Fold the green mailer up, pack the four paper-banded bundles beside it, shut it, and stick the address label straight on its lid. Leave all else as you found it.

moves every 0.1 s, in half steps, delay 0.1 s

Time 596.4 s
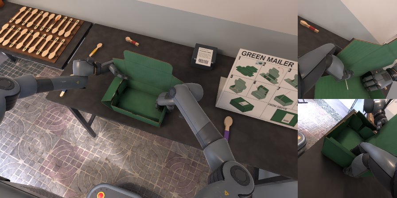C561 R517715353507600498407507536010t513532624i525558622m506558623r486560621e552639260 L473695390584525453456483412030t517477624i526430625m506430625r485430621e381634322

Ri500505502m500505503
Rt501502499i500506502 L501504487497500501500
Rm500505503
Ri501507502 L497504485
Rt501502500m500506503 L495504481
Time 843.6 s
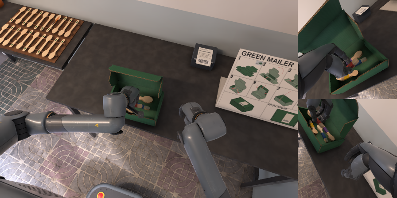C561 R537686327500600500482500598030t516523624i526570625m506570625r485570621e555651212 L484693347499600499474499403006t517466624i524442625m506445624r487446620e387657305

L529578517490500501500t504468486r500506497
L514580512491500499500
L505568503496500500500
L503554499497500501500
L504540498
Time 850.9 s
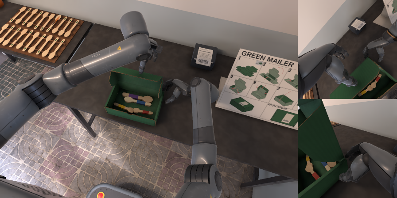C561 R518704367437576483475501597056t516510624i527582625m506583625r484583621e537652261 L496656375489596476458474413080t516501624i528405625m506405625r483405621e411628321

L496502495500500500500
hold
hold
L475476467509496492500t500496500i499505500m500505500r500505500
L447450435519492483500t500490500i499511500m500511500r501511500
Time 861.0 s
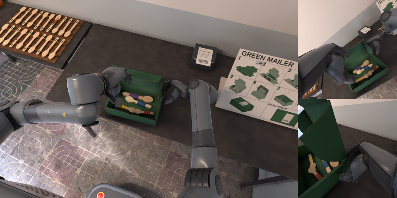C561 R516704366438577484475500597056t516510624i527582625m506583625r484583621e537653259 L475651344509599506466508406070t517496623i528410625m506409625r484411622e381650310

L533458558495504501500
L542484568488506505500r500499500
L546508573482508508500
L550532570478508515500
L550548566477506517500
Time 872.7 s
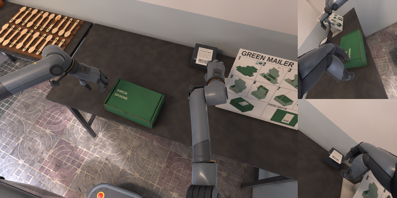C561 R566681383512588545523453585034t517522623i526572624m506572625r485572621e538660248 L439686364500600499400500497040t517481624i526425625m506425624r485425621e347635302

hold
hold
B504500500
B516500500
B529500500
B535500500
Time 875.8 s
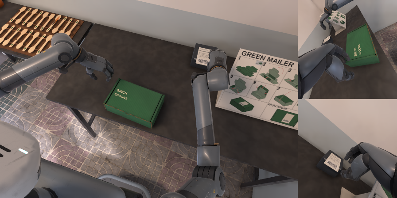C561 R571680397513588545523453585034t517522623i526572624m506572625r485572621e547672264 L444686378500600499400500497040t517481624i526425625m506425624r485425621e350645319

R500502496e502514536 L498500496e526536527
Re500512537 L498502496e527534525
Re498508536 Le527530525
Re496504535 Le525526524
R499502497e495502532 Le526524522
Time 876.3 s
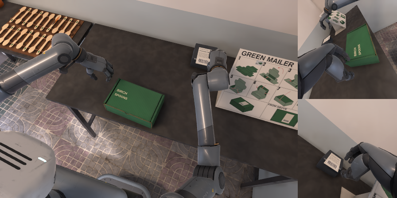C561 R571681397513588545523453585034t517522623i526572624m506572625r485572621e549679266 L444686378500600499400500497040t517481624i526425625m506425624r485425621e350651320

Re494498531
L498502496
hold
hold
hold
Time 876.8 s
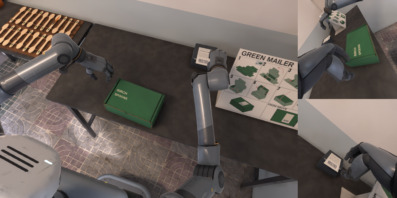C561 R571680397512588545523453585034t517522623i526572624m506572625r485572621e550681267 L444686378500600499400500497040t517481624i526425625m506425624r485425621e350654321

R489520496515500497500
R480536495530502492500
R475544495536502490500
R475540495537500491500
R475540495537500491500
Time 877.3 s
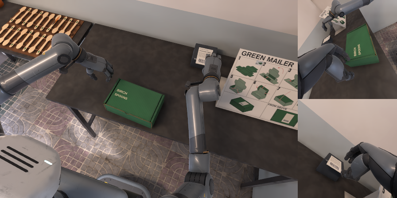C561 R568686398518576562521436573034t517521623i526572624m506572625r485572621e543690262 L444686378500600499400500497040t517481624i526425625m506425624r485425621e350654321

R478542499536500490500
R487548511534500489500
R498550524531500490500
R502544533522500494500
R507528536511500497500
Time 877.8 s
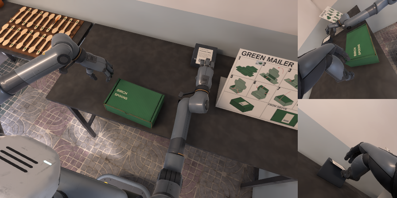C561 R565697402524553581515415551034t517521623i526572624m506572625r485572621e518700265 L444686378500600499400500497040t517481624i526425625m506425624r485425621e350654321

R515510539505502499500
R515502534
R508500518
hold
hold
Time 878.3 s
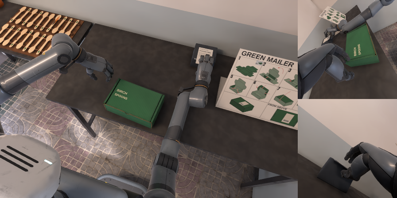C561 R567700412524550583514413548034t517521623i526572624m506572625r485572621e513693278 L444686378500600499400500497040t517481624i526425625m506425624r485425621e350654321

hold
L499500497
hold
R503500495
hold
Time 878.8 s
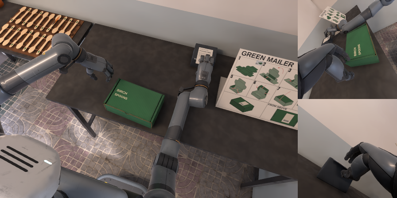C561 R568700412525550583514413548034t517521623i526572624m506572625r485572621e513693278 L444686378500600499400500497040t517481624i526425625m506425624r485425621e350654321

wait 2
Rt500504500i500496500m500495500r500496500
hold
Rt500504500i500496500m500495500r500496500
Rt500504500i500496500m500495500r500496500
Ri500496500m500495500r500496500
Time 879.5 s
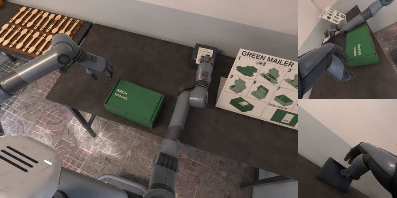C561 R568700412525550583514413548026t517525623i525569624m506567625r486568621e514693278 L444686378500600499400500497040t517481624i526425625m506425624r485425621e350654321

Rt500503500i500496500m500495500r500496500
Rt500503500i500496500m500495500r500496500
Rt500504500i500496500m500495500r500496500
Rt500504500i500495500m500494500r500496500
Rt500504500i500495500m500494500r500496500
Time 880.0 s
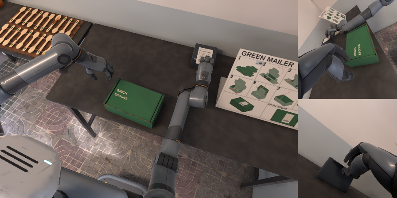C561 R568700412525550583514413548015t517530623i525562625m506560625r486562621e514693278 L444686378500600499400500497040t517481624i526425625m506425624r485425621e350654321

Rt500504500i500495500m500494500r500496500
Rt500504500i500495500m500495500r500496500
Rt500504500i500495500r500496500
Rt500501500i500495500m500499499r500496500
Rt501513496i499493497m500495497r501492500
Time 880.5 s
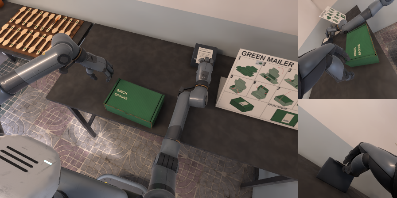C561 R568700412525550583514413548002t517535624i524555625m506553626r487556621e514693278 L444686378500600499400500497040t517481624i526425625m506425624r485425621e350654321

Rt503526488i499487493m500490495
Rt505536481i499482490m500487493
Rt505533482m500487493r501493497
R502504492i499482490m500486492r501492496
Rm500485492
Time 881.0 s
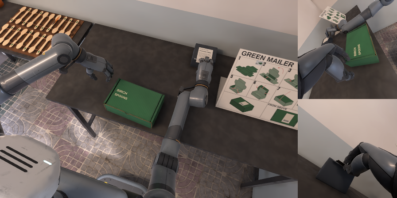C561 R568699412525549583514413547000t517540622i524551623m506552625r487551622e514693279 L444686378500600499400500497040t517481624i526425625m506425624r485425621e350654321

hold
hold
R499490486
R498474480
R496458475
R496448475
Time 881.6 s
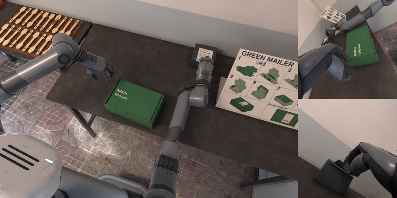C561 R567696410525550583514413548000t517540622i524551623m506551625r487547620e514694277 L444687378500600499400500497040t517481624i526425625m506425624r485425621e350654321

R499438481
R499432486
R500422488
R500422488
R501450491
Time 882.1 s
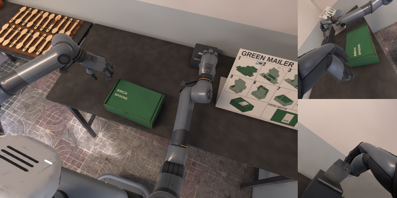C561 R566678407525550583514413548000t517541622i524552623m506551625r488543618e521696272 L444686378500600499400500497040t517481624i526425625m506425624r485425621e350654321

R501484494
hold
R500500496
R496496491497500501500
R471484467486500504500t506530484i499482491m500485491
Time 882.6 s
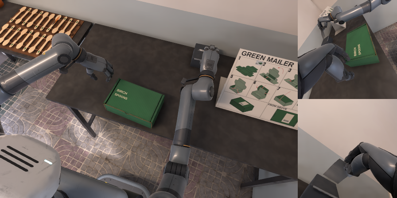C561 R566674407525550583514413548000t517541622i524552623m506551625r488543618e524695271 L444686378500600499400500497040t517481624i526425625m506425624r485425621e350654321

R441474443474502508500e548496477
R424470431467504509500
R418472430467504509500
R415480430474502508500
R413490434484502504500
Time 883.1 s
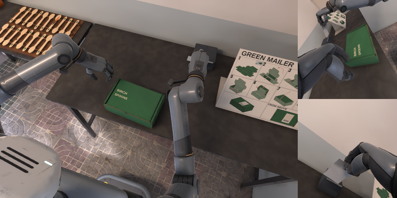C561 R549667391522570568522428566000t517541622i524552624m506551625r488543618e532697262 L444686378500600499400500497040t517481624i526425625m506425624r485425621e350654321

R411498435492502502500
R408502435498504499500
R406506434
R408506435503502499500e481512485
R410508436505502499500e498506483
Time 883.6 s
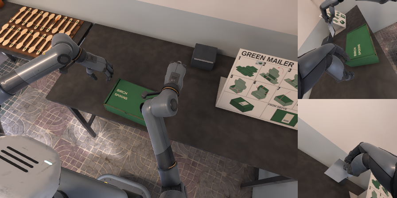C561 R524667374523573564525432569000t517541622i524552624m506551625r488543618e522703255 L444686378500600499400500497040t517481624i526425625m506425624r485425621e350654321

R412512440506502497500e487508483
R415518444512502495500e474512473
R416524449517502494500e473512466
R417526452521502491500e479510465
R420528451521500491500m500484490e485506470
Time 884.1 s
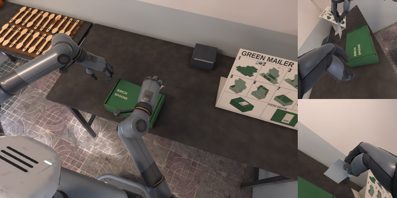C561 R502670360528564571524423560000t517541622i524552624m506551625r488543618e517708243 L444686378500600499400500497040t517481624i526425625m506425624r485425621e350654321

R420528451521500491500e490504478
R425526454521500491500e494502490
R451518472513500494500
hold
R497504498
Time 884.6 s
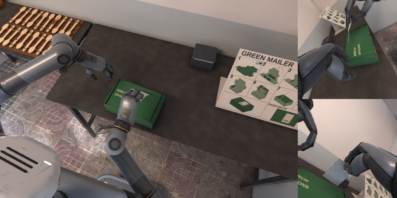C561 R485674350533550580519413546000t517541622i524552624m506551625r488543618e515709233 L444686378500600499400500497040t517481624i526425625m506425624r485425621e350654321

hold
Rt506529485
hold
hold
hold
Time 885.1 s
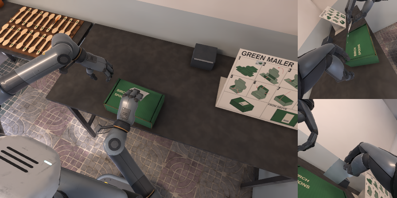C561 R485674351533550580519414547000t517541622i524552624m506551625r488543618e515709233 L444686378500600499400500497040t517481624i526425625m506425624r485425621e350654321

hold
R500514504499498497500
R500524512499498495500
R501524514498498492500
R502518513
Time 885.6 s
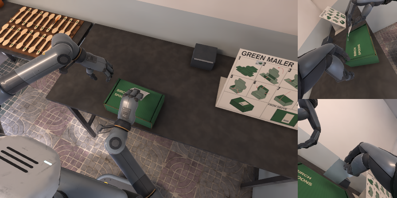C561 R485677353533550580516414548000t517541622i524552624m506551625r488543618e516709233 L444686378500600499400500497040t517481624i526425625m506425624r485425621e350654321

R501510505499500497500
hold
R499502495m500483489
hold
hold
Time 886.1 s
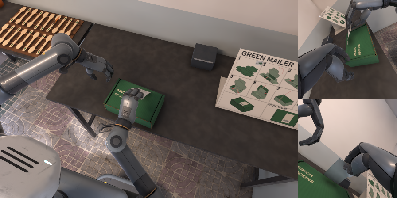C561 R485679354534550579514414548000t517541622i524552624m506551625r488543618e517709234 L444686378500600499400500497040t517481624i526425625m506425624r485425621e350654321

hold
R500510496 L520502493500506500500
R500518493 L541502489502510501500
R498520487 L551502488502510501500
R497520482 L551504488500510500500
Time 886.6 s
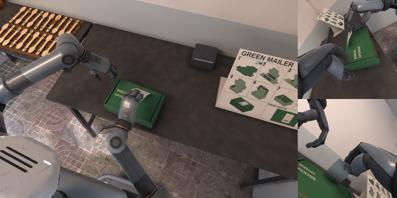C561 R485681354534550579514414548000t517541622i524552624m506551625r488543618e517708233 L450687377500600500400500502040t517481624i526425625m506425624r485425621e354655323

R493522480 L551504488501512498500
R493526480 L549504487501512498500
R496524484 L549504487500512500500
R497520489 L551502488502512501500
R497518489 L551502488503512499500
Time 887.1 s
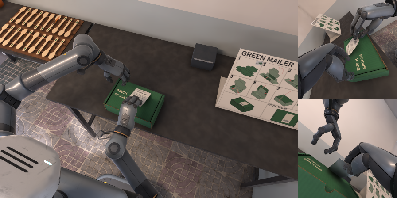C561 R484686349534550580514413548000t517541622i524552624m506551625r488543618e519708229 L464688374500600499401500513040t517481624i526425625m506425624r485425621e364658329

R497520489 L546504488501510498500
R496520491 L526504492500506500500
R498518492 L507500495
R499512495
hold
